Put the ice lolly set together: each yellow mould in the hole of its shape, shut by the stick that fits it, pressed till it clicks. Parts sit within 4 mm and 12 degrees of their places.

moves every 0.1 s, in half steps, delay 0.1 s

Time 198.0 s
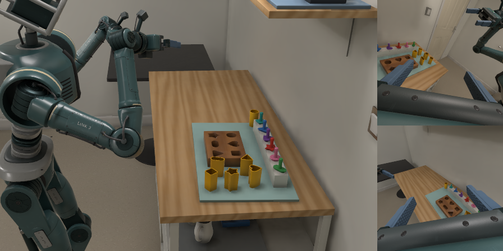C527 R483615624552532579586476454110e461661538 L451644703558525422424483438110e369687733

hold
hold
hold
hold
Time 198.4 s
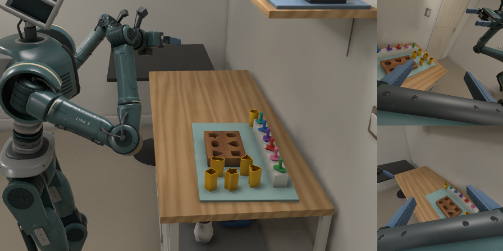C527 R483614624552532579586476454110e461658537 L451643703558525422424483438110e368683732

hold
B500501498
B499502493
B499504486
B499506478
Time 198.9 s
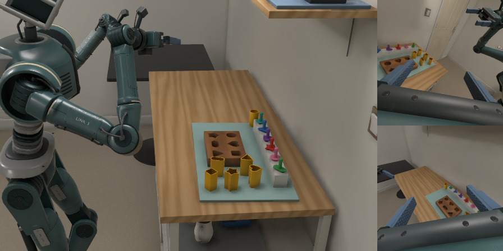C527 R483614624552532579585476453110e460658537 L451643702557525422423483438110e369683733

B498509471
B498511465
B497512459
B497514453
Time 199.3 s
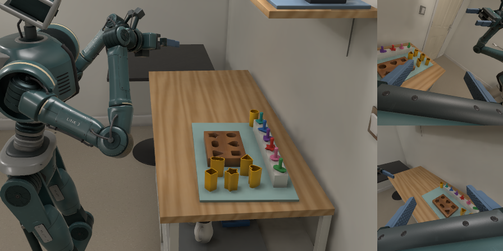C527 R482614618558532575581476447110e453658533 L457643699551525418419483444110e378683736

B497516447
B497518441
B497519436
B496520432
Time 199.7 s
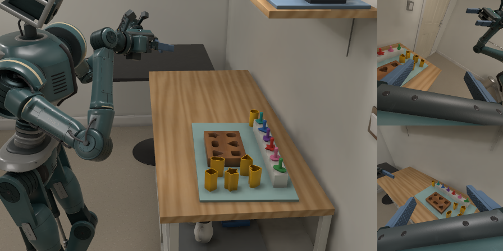C527 R480613608569532565572476435110e437658528 L467643691538525411411483457110e394683740

B496521428
B496523424
B496524420
B496525418
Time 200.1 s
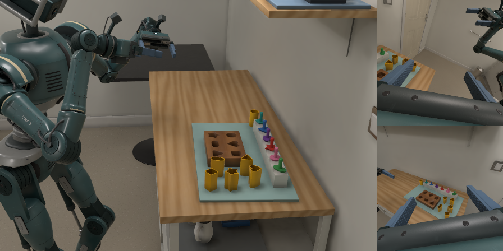C527 R473613594581532549557476421110e415658525 L478643678518525405404483477110e418683741

B496525416
B496525414
B496526413
R500500500 B495526413
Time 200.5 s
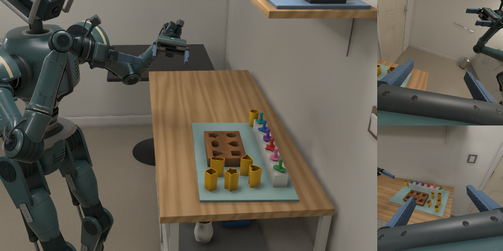C527 R463613580591532527536476410110e390658527 L488643660494525403402483501110e445683736

B495526413
B496526414
B496526415
B496525417
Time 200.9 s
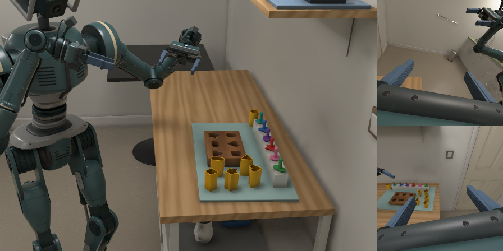C527 R448613568595532504512476404110e364658536 L493643640470525408405483526110e471683724

B496524419
B496523422
B496522425
B496521429
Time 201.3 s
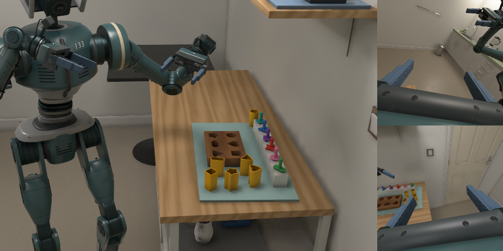C527 R432613561593532481488476404110e343658550 L494643620449525418414483548110e492683707

B496520434
B497519439
B497517444
L500500500 B497515449
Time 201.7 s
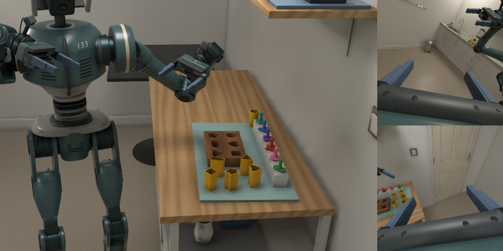C527 R419613559587532463470476408110e329658565 L490643604434525430425483564110e505683690

B497513455
B498511461
B498509468
B498508475
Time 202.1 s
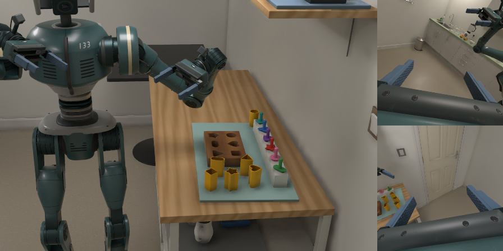C527 R409613558581532451457476413110e321658577 L486643594425525439435483574110e513683677

B499506482
B499503488
hold
hold
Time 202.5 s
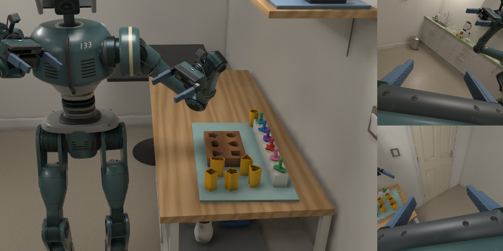C527 R405613559578532447452476415110e318658582 L484643589421525444439483577110e515683671

hold
hold
hold
hold
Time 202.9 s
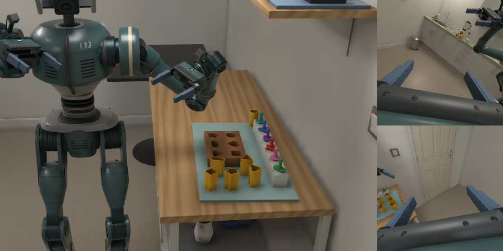C527 R404614559578532447452476415110e318658583 L483643589421525444439483577110e515683671

L514526503506492497460
L530552507510484495460
L541572510517478491460
L547580512519476490460
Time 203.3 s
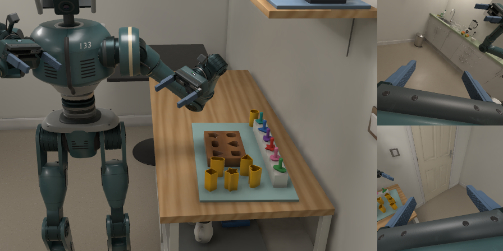C527 R404613559578532447452476415110e318658583 L487650590426530439433480572096e513685674

L549584514521474490460
L549582514523472490500
L547578514523472488500
L545574516523472488500
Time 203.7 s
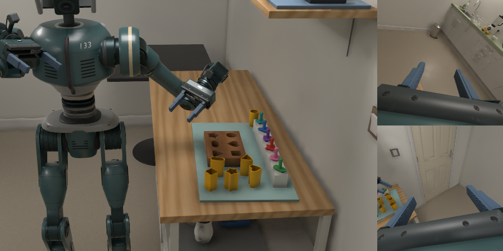C527 R404613559578532447452476415110e318658583 L496665593439543433421477557065e507689684

L543572516521472490500
L541570516521472490500
L539566516521472490500
L537564515523472490500
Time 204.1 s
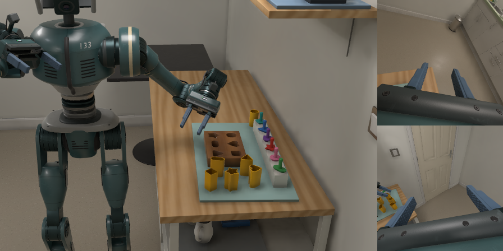C527 R404613559578532447452476415110e318658583 L506682596460560431409476533052e502689692

L537562517523470492500
L535558517521470492500
L533554517521472492500
L531550517521472492500
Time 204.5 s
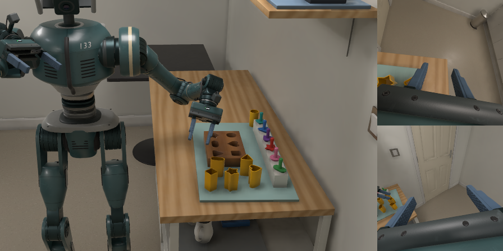C527 R404613559578532447452476415110e318658583 L513694599476571434403478512052e499689697

L529548517521470492500
L527546516521470492500
L525542516521470492500
L523540514521470492500
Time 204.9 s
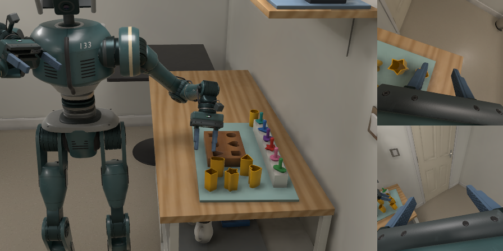C527 R404613559578532447452476415110e318658583 L519704603493581442402484488052e498688700

L519536514521470494500
L517532514520470496500
L515528511518470496500
L515524509518470496500
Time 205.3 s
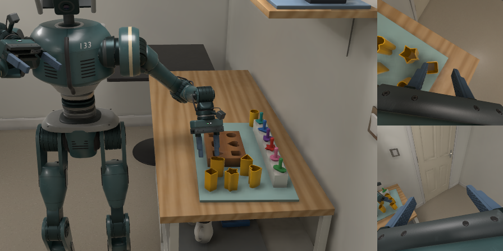C527 R404613559578532447452476415110e318658583 L524713606510590457407493463052e500688699

L512520505518468498500
L512520501516468499500
L514520495512474503500
L517518491510482505500
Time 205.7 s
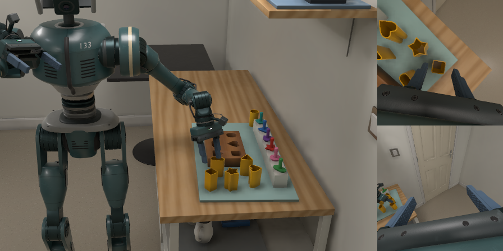C527 R404613559578532447452476415110e318658583 L527717607519594472418500442052e503688694

L513510493506490503500
L506504499
hold
hold
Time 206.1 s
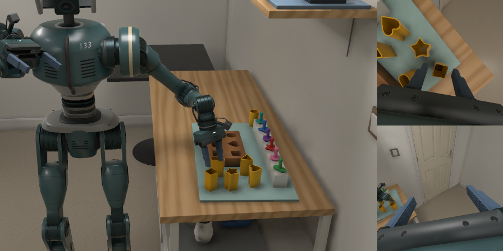C527 R404613559578532447452476415110e318658583 L529719606519595476422500437052e505688690

L492516501498506500500
L486534503498508500500
L488552503500508500500
L494558501500504500500
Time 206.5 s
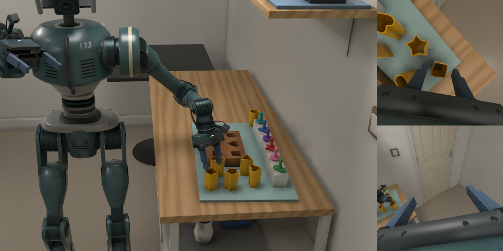C527 R404613559578532447452476415110e318658583 L527724607518595475420500440052e503689692

L498554500
L500540500500500500493
L500524500
L500512500
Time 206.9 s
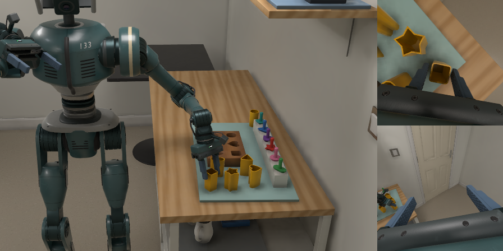C527 R404613559578532447452476415110e318658583 L527734607518595475419500441045e500690693

hold
hold
L500498500498500500488
hold
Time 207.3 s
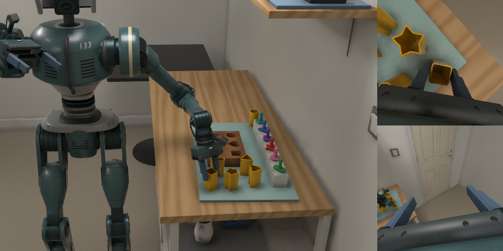C527 R404613559578532447452476415110e318658583 L527735607518595475419500441041e500691693

L500500500500500500500
hold
L500496500
L500470500
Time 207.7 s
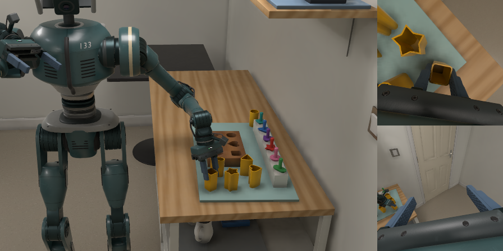C527 R404613559578532447452476415110e318658583 L527735607518595474419500441037e500691693

L502438504500496500500e510494495
L510416519500484500500
L521412536500472500500
L533430557500464502500e514472525
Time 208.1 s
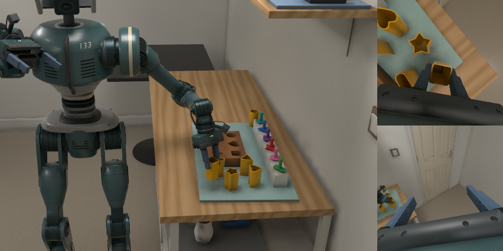C527 R404614559578532447452476415110e318658583 L528721609520595475424500435037e501690693

L542452572500460502500e506468541
L547472581500460500500e497466552
L549486583502460500500e486478549
L549498585502460500500
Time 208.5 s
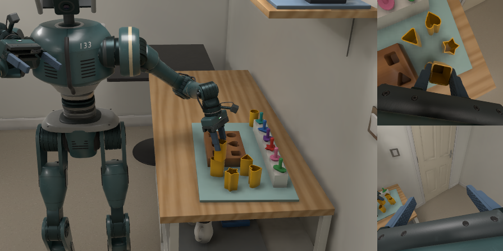C527 R404613559578532447452476415110e318658583 L537712624525595482445499417037e502684701

L548506587502458500500
L548514587500458500500
L547520583500460500500
L543528578502462500500
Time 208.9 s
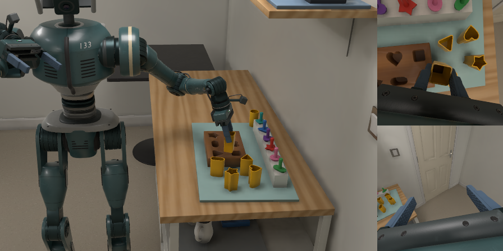C527 R404613559578532447452476415110e317658583 L546713640529595489469499405037e495684708

L538532570502462500500
L526532549500468498500
L514530527500476498500
L505518512500486500500
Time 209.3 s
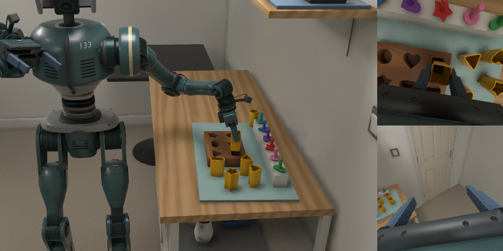C527 R404613559578532447452476415110e317658583 L554720655531595498497499400037e490686711

L502506502
L502500500500500500500
hold
L500500498
L503502494
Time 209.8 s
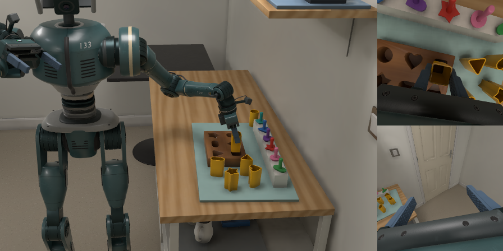C527 R404613559578532447452476415110e317658583 L555722656531595499501499400037e489686711

L507506493
L507518495500502498500
L502528498
L498532502500500500500
